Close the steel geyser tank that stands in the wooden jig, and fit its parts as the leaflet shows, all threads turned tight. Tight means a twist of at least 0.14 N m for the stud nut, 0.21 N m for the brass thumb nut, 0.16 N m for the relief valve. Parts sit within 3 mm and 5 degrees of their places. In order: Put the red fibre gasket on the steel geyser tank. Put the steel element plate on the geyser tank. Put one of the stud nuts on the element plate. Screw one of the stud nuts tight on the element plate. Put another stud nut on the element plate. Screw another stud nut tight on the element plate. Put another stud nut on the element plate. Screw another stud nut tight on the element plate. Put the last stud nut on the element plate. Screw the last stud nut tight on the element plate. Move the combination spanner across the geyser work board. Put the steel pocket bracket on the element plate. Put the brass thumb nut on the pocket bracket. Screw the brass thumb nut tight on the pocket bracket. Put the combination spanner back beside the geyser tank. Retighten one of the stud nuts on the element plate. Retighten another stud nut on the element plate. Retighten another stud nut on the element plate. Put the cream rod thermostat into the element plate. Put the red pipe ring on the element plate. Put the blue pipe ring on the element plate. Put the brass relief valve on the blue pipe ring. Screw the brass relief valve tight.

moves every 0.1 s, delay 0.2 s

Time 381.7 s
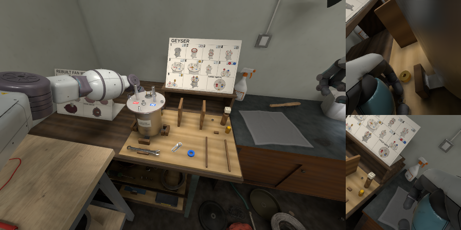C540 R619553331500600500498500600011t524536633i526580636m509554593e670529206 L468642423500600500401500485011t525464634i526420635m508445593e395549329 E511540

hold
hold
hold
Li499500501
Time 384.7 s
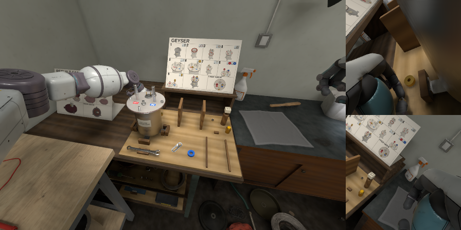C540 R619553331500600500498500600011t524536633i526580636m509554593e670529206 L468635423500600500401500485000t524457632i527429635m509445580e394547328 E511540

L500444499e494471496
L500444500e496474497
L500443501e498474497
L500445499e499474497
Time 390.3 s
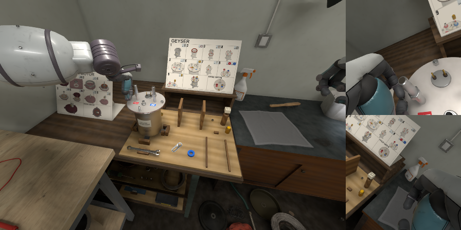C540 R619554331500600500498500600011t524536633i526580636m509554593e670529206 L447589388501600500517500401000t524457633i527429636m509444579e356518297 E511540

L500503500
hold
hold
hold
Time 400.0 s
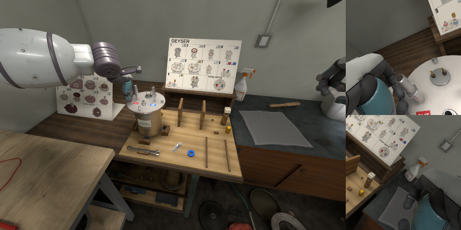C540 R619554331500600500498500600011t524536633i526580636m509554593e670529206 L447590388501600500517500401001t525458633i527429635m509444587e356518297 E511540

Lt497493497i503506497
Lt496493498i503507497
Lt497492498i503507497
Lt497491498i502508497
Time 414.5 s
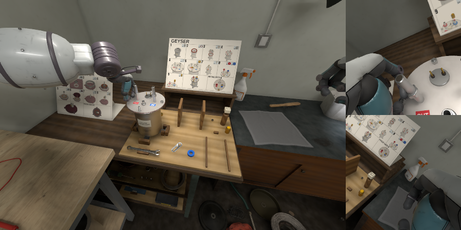C540 R619554331500600500498500600011t524536633i526580636m509554593e670529206 L447590388501600500517500401000t516454634i535434636m509444587e356518297 E511540

Lt498503500i502495501
Lt504505500i497494500
Lt508506500i492495500
Lt510505500i491496500
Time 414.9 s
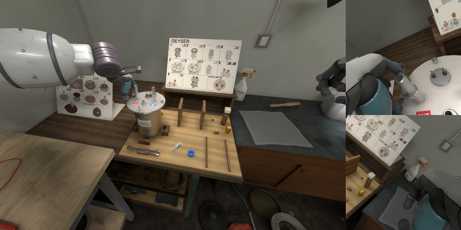C540 R619554331500600500498500600011t524536633i526580636m509554593e670529206 L447590388501600500517500401000t513456633i538430636m509444587e356518297 E511540

Lt499499500i501500500
Lt502499500i498498500m500501504
Lt503500500i496497500m500501505
Lt505498500i494500500m500501505
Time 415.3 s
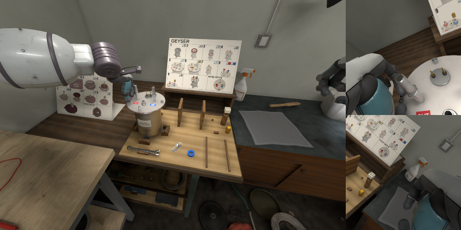C540 R619554331500600500498500600011t524536633i526580636m509554593e670529206 L447590388501600500517500401005t519460633i532426636m509444587e356518297 E511540

Lt503494500i498505500
hold
Lt500501500i500505500
Lt500500499i500501499
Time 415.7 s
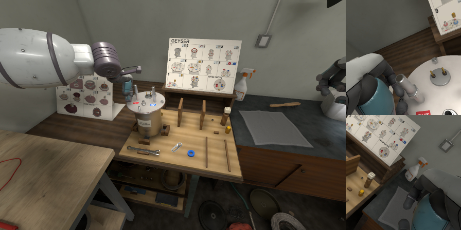C540 R619554331500600500498500600011t524536633i526580636m509554593e670529206 L447590388501600500517500401000t524457634i527427636m509446593e356518297 E511540

Lt500498498i500502498m500500499
Lt501495498i501503498m500501496
hold
Lm500500496
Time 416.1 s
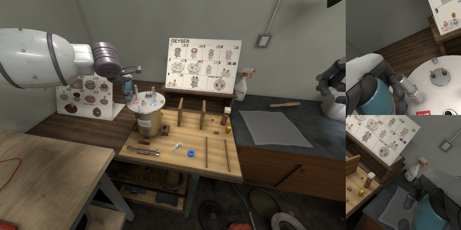C540 R619554331500600500498500600011t524536633i526580636m509554593e670529206 L447590388501600500517500401000t524458633i527429635m509446592e356518297 E511540

Li500503499m500500496
Lm500500496
Lm500500496
Lt501496498m500500496
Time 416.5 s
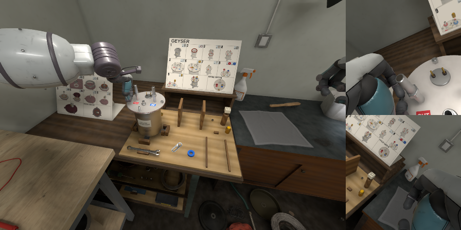C540 R619554331500600500498500600011t524536633i526580636m509554593e670529206 L447590388501600500517500401000t524457633i527429635m509446586e356518297 E511540

hold
Lm500500496
hold
hold
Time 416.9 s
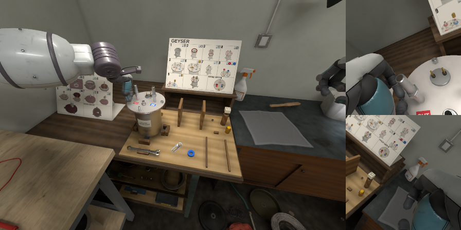C540 R619554331500600500498500600011t524536633i526580636m509554593e670529206 L447590388501600500517500401000t524457633i527429635m509446582e356518297 E511540

Lm500498499
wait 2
Lt501497499m500501501
Lt500503500i501497500m500501503
Lt499505500i500495500m500501503
Lt500504500m500500503
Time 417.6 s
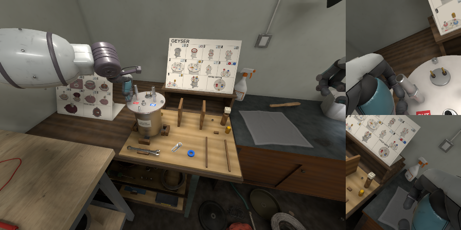C540 R619554331500600500498500600011t524536633i526580636m509554593e670529206 L447590388501600500517500401001t524458633i527428635m509445580e356518297 E511540

Lm500500503
Lt501501500i499499500m500500503
hold
Lt501498500i500502500m500500502
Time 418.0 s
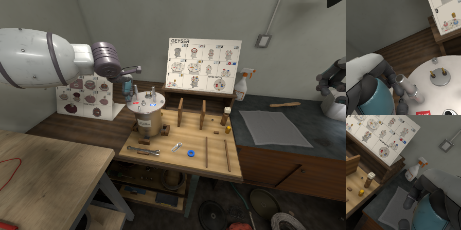C540 R619554331500600500498500600011t524536633i526580636m509554593e670529206 L447590388501600500517500401007t524462633i527424635m509445585e356518297 E511540

Lt501494499i501506499
Lt501491498i501509498
Lt499492498i501508498m500500501
hold
Lt498494498i501505498
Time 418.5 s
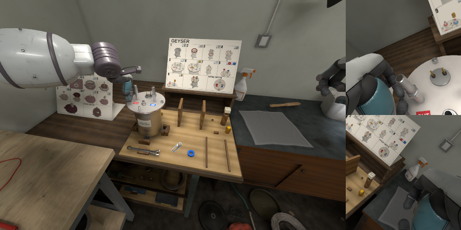C540 R619554331500600500498500600011t524536633i526580636m509554593e670529206 L447590388501600500517500401000t525458633i527429635m509445586e356518297 E511540

Lt498494498i503506498
Lt497493498i504506498
Lt496492498i504507498m500500501
Lt496492498i503507497
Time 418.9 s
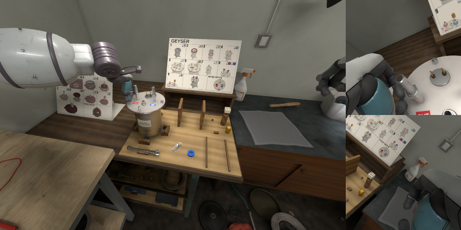C540 R619554331500600500498500600011t524536633i526580636m509554593e670529206 L447590388501600500517500401000t523457633i529429636m509445587e356518297 E511540

Lt497491498i502508497
Lt498491498
Lt497497500i502501500
Lt496500500i503498500
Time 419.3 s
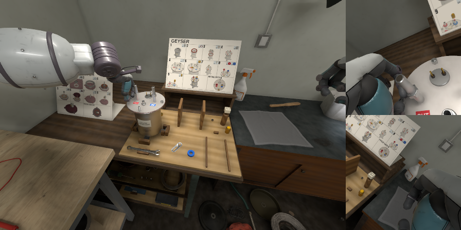C540 R619554331500600500498500600011t524536633i526580636m509554593e670529206 L447590388501600500517500401000t516454633i535433635m509445588e356518297 E511540

Lt496501499i504496500
Lt498503499i502496500
Lt504506500i496494500
Lt510507500i491494500
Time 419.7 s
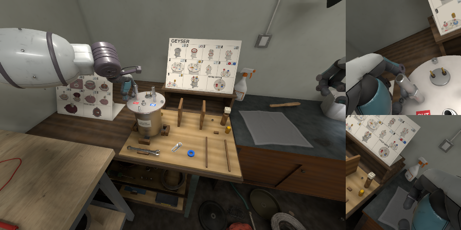C540 R619554331500600500498500600011t524536633i526580636m509554593e670529206 L447590388501600500517500401000t511454633i539431635m509445588e356518297 E511540

Lt512505500i489495500
Lt509501500i493499500
Lt504496499i497504499
Lt502492499i500507499
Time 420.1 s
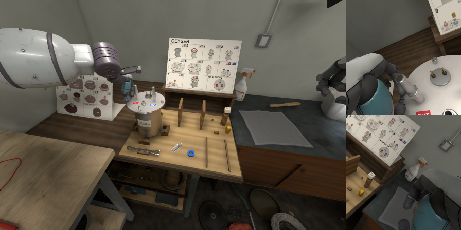C540 R619554331500600500498500600011t524536633i526580636m509554593e670529206 L447590388501600500517500401006t523461633i528425635m509445588e356518297 E511540

Lt501492498i501508498
Lt500494499
Lt498494498
Li502506498
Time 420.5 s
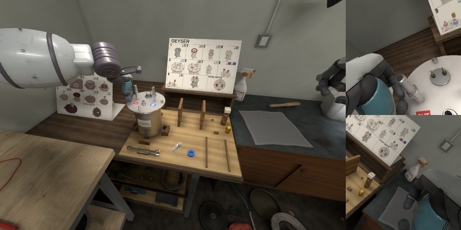C540 R619554331500600500498500600011t524536633i526580636m509554593e670529206 L447590388501600500517500401000t525457633i527429635m509445588e356518297 E511540

Lt496493498i503506498
Lt496493498i504507497
Lt496492498i504507497
Lt497491498i503508497
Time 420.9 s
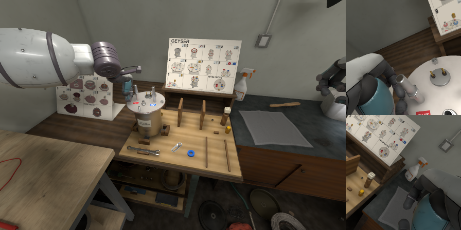C540 R619554331500600500498500600011t524536633i526580636m509554593e670529206 L447590388501600500517500401000t523456633i529429636m509445588e356518297 E511540

Lt498491498
Lt499491498i500507498
Lt497498500i503500500
Lt495501500i504497500
